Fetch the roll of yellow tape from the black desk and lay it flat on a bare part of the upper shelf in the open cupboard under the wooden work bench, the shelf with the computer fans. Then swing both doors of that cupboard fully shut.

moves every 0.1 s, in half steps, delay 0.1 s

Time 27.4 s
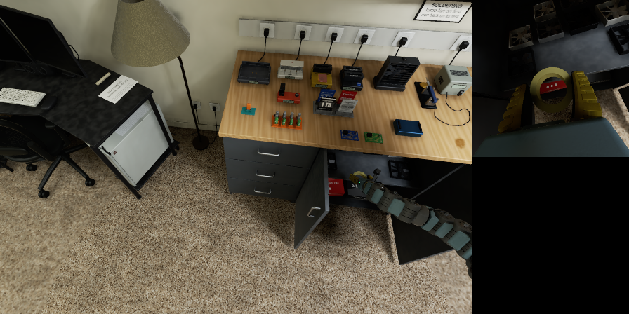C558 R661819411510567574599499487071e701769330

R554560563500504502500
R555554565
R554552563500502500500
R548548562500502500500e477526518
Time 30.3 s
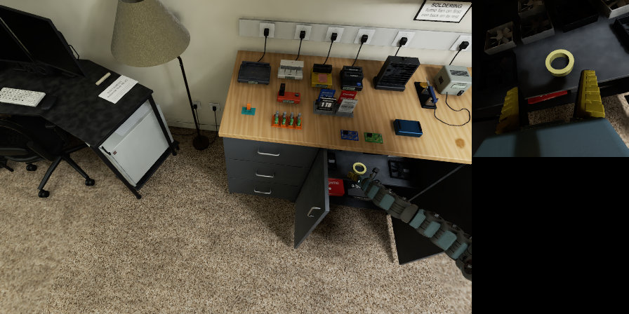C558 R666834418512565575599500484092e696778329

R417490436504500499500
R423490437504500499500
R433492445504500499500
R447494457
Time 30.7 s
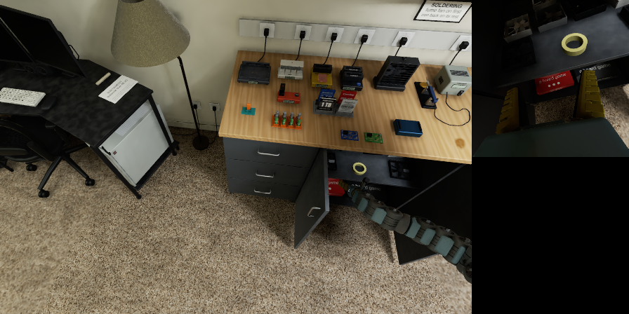C558 R649831404512563577599500485092e687781322

R459496467502502500500
R476498482
hold
hold
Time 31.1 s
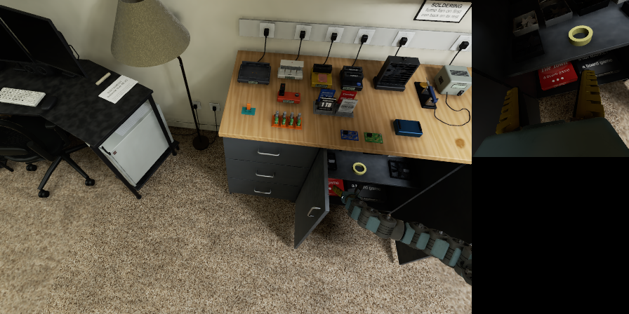C558 R641831398513561578599500484092e682782320

hold
hold
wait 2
R498500498
hold
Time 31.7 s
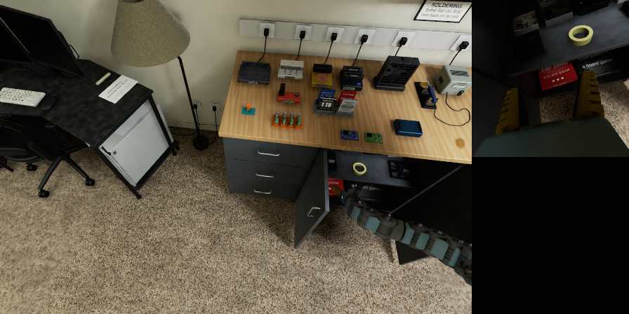C558 R641831398513562578599500484092e682782320

hold
hold
R487498472500494500500
R471496440500486500500
R462498415498482500500e513512461
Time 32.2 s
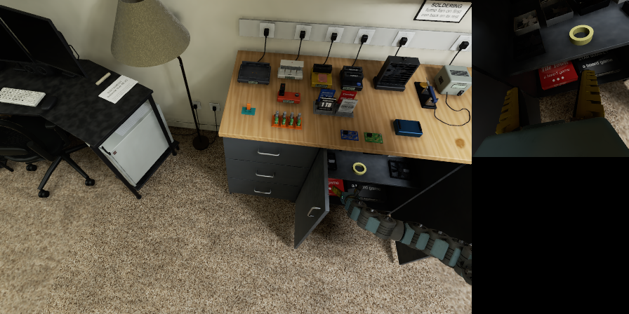C558 R639830394510562578599500487092e684782317

R459498410498482500500
R452494405498480500500
R452496403498480498500
R452496403500480498500
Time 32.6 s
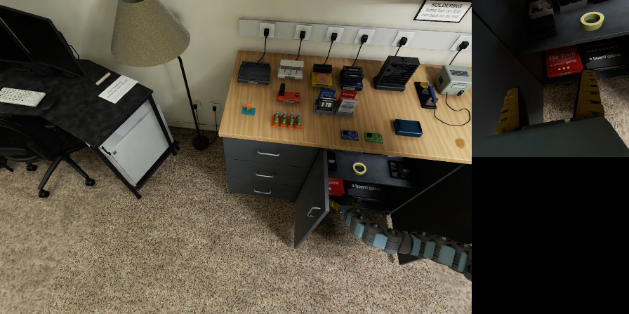C558 R629829373498563578600500502092e686784308

R452496403500480500500
R451496401498480500500e493508461
R452498403498480498500e487508460
R443498409498482498500e473506464
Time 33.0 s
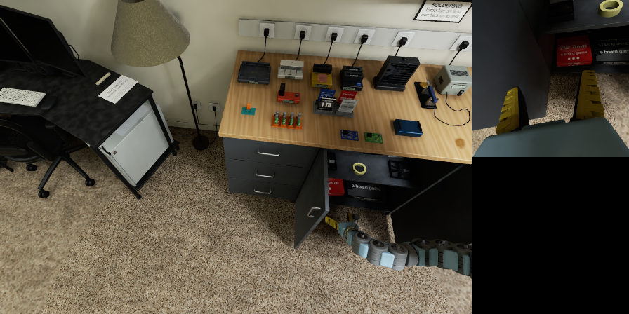C558 R619828352486563576598500517092e684785300

R434496415498486500500e455504466
R421496425498490500500e434504463
R411498437
R404500454500502500500
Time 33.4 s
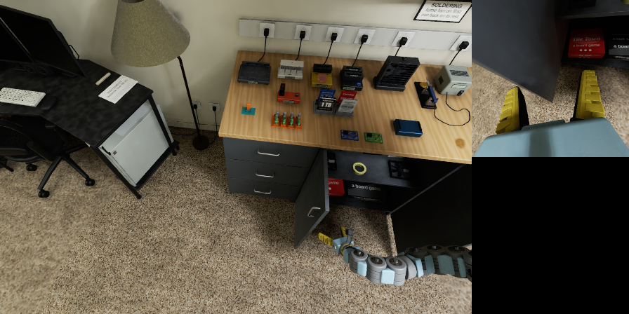C558 R603828334479564574596500527092e671786292

R399500468498506500500
R403500483498510500500
R409500494500512500500
R419500501500512500500
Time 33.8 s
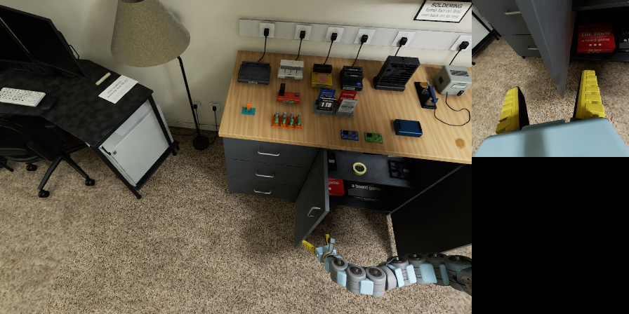C558 R582828328484564575598500521092e646783283

R428498505498510502500
R435500510498510502500
R446502526500508500500
R463500552500506500500
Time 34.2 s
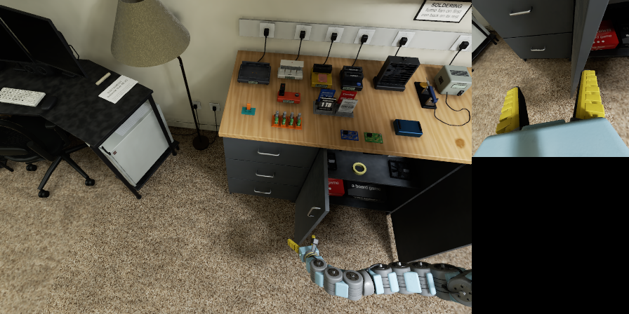C558 R566829330490564576599500513092e627777276

R487500575498506500500
R512500585
R530500578
R558502563502500502500
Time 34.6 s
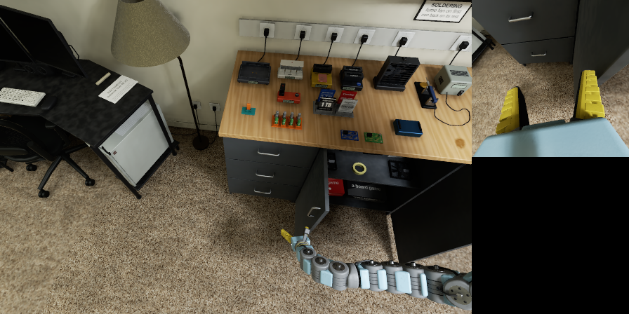C558 R564828345493564576600500509092e624774285

R579502541502502502500
R592502516502504500500
R599500506502506500500
R601500508502506502500
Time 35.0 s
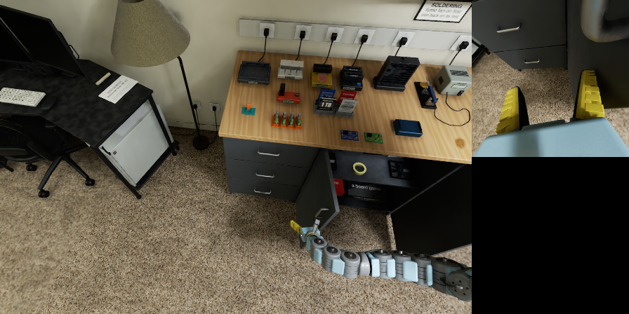C558 R581828351494564577600500507092e644780294

R603502518502508500500
R601502528502508500500
R596502537502508500500
R596502548502508500500
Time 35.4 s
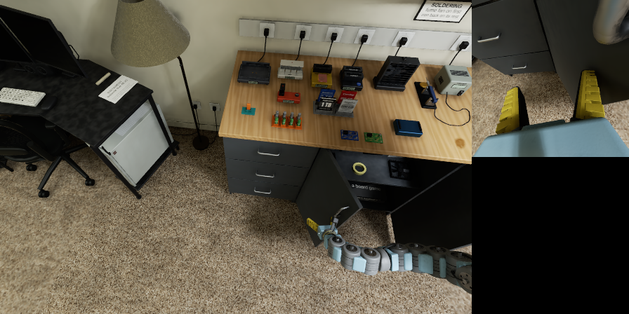C558 R603828355498563578600500503092e663783302

R589500555502508500500
R586500561504508499500
R579500567502506500500
R576500570502506500500
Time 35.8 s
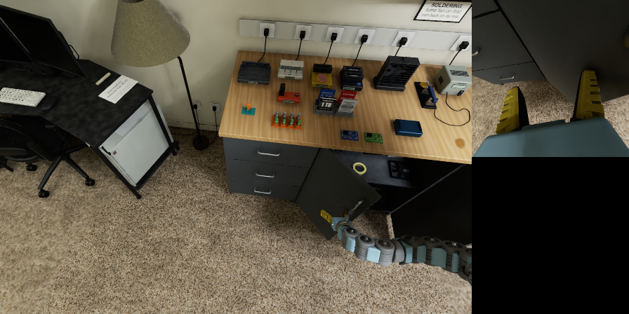C558 R622829367502562579600500497092e679782310

R570498573502506500500
R560498572502506500500
R550498572502506500500
R542498572502504500500
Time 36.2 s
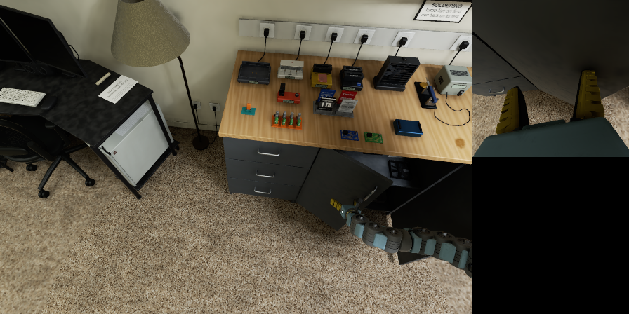C558 R637829383506561579600500492092e687780317

R537498568502504500500
R534500565502504500500
R527500558502504502500
R522500553
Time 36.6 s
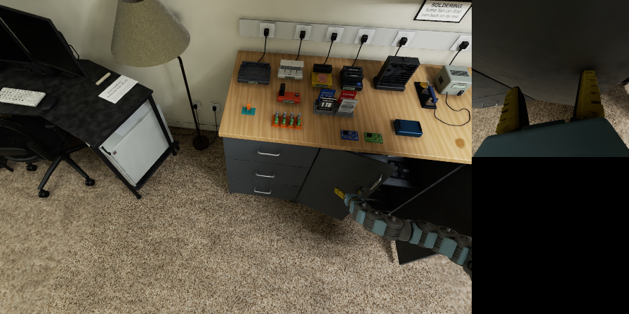C558 R644828398509560580599500489092e689778323

R519500549502502500500
R512498545502502500500
R507500539500502500500
R506500531500502500500
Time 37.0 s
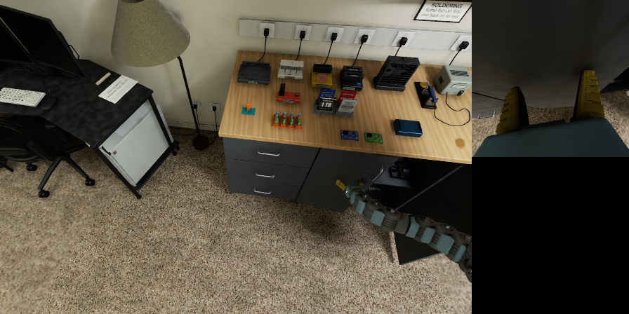C558 R648828409511559580599500486092e688776327

R505500526
R506500521
R505500517500502500500
R501500508
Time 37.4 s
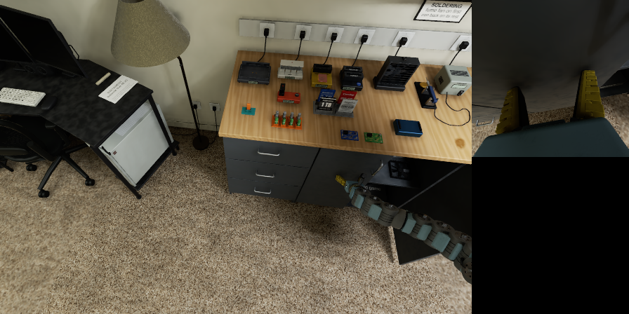C558 R649828414512559580599500485092e686776329

hold
hold
R497500474e509510484
R495502440
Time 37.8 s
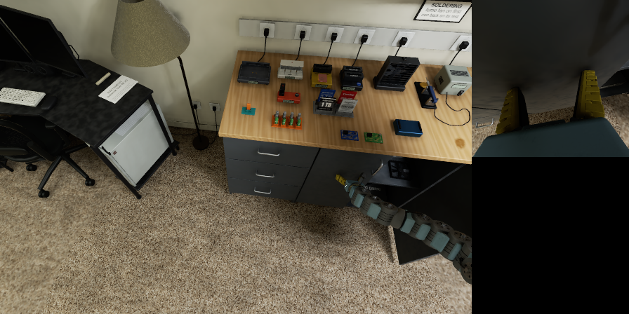C558 R649828414513559580599500485092e686777328

R506512411
R523520404500502500500
R547530412500504498500
R562540417500506498500
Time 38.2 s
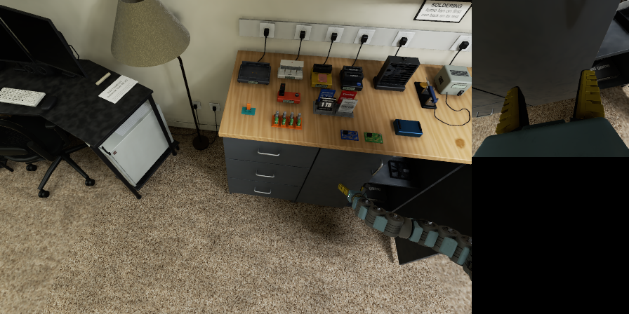C558 R652831395513559580599500484092e696780319

R567542421500506500500
R571542422498508498500
R572542424498506498500e558522449
R567542423498506500500e557522445
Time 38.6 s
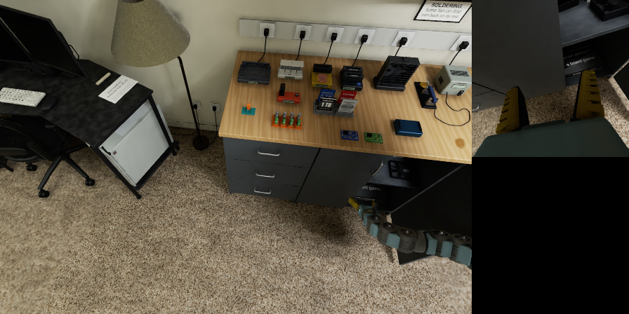C558 R667840378517559579598499480092e710785308

R571544420498506498500e555520447
R571542422500506498500
R570540424500506498500
R569540422498508498500
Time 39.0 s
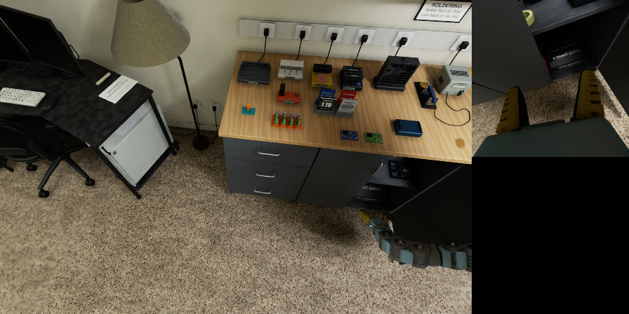C558 R682849361520560578597499476092e722789297

R567542423498508500500
R567542423498506500500
R569542420498506498500e546514439
R569540422498506498500
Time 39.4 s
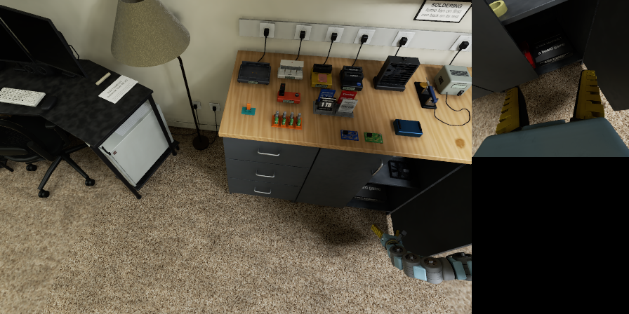C558 R697858344523560576596498472092e733792285

R569540420498506498500
R569540422498506500500
R570540424498506500500
R576536425498506498500
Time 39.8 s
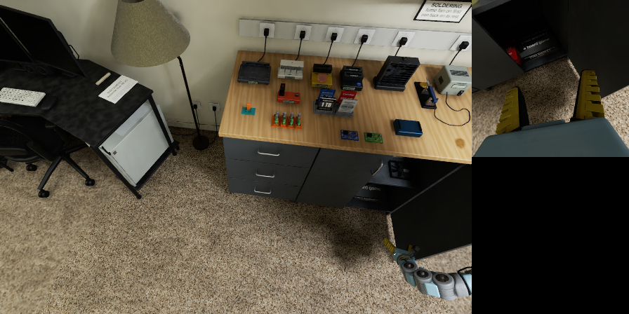C558 R713867327527561575595498468092e741793271

R581528432
R589522439498504498500
R598514446
R599504453
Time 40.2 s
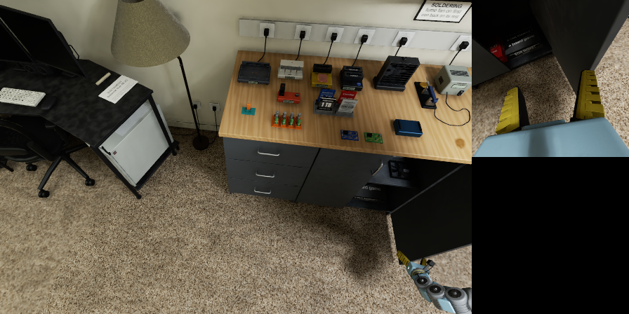C558 R731873312530561574594496465092e751790259

R601496461500502500500
R602492467
R609486472498500498500
R608484480
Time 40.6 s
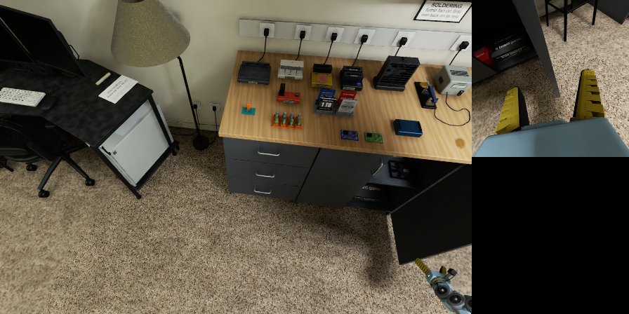C558 R754872304530561574593496465092e765782252

R597484498
R585484521
R552490551
R518496574
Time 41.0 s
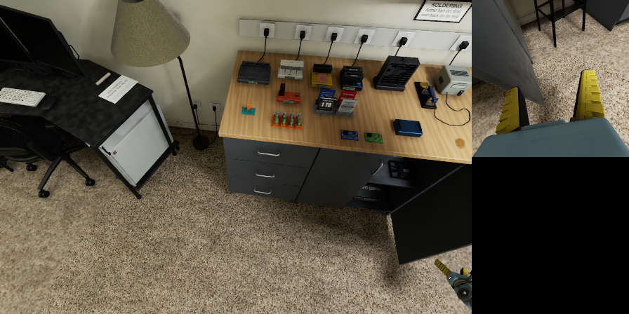C558 R774869305530561573594496465092e776776256

R484498582
R465500574500498498500
R436500552500496498500
R411500537502496500500
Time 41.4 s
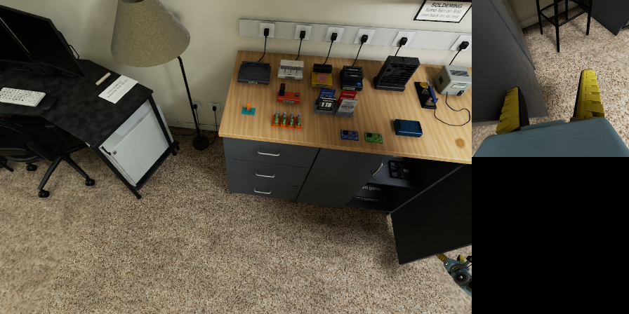C558 R770868321530561573594495466092e775777272

R398500533502496502500
R401502534502494502500
R409500545502494500500
R410500553502494500500
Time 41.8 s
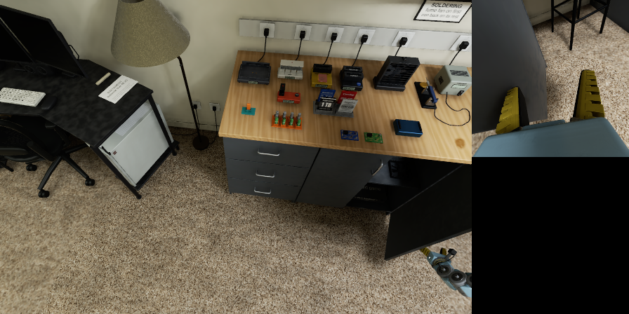C558 R749868329527561575595496469092e764783282

R412500563502494500500
R421500569502494500500
R428500576500492502500
R435498579500492502500
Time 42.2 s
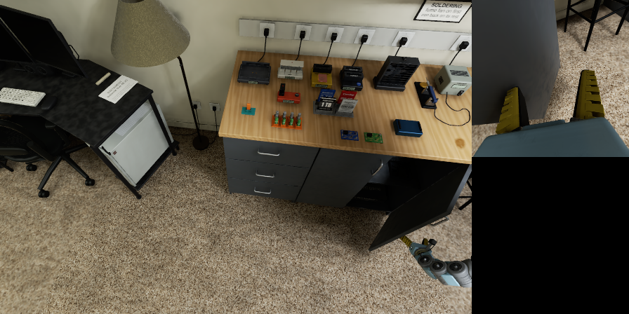C558 R731869344523560576596496474092e751785299

R440498584502494502500
R447498589502494502500
R459498589502494500500
R467498585500494500500
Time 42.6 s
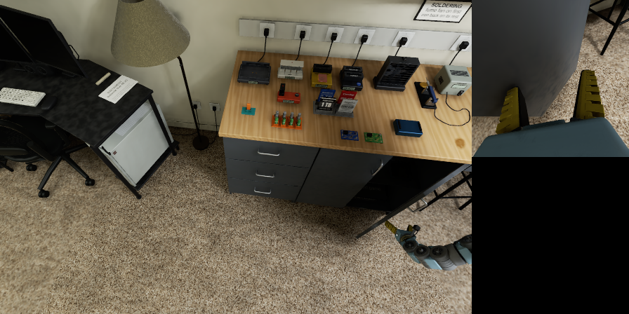C558 R718868363519560578598497478092e740784312

R475498584500496502500
R478500579500496502500
R487498575500496500500
R492500569500494500500
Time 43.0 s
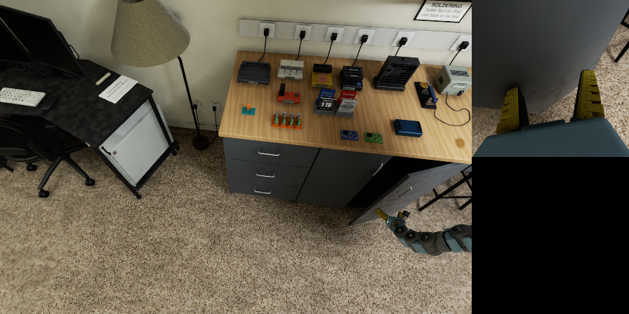C558 R712868381517559579598497481092e733783320

R497500564
R498500557500496502500
R500500553500496502500
R502498546
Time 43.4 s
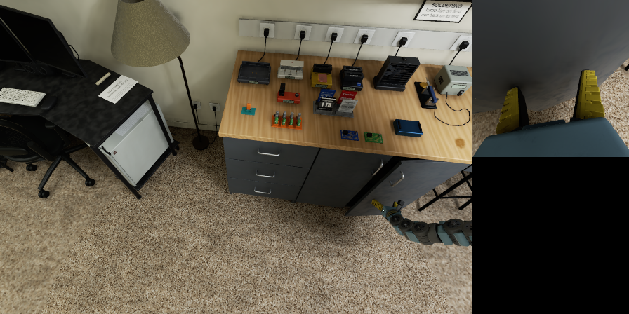C558 R711868395514559579599498484092e729783325

R505498538500498500500
R504500532
R505500526500498500500
R502500520
